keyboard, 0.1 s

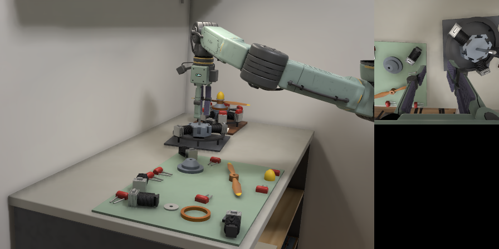R 58 302 1420, 0 100 0, 34 0 94, 48. Base. Camera 442, 1 24 97, 100 -5 0

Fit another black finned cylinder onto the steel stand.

> a5 f9 s23 e9
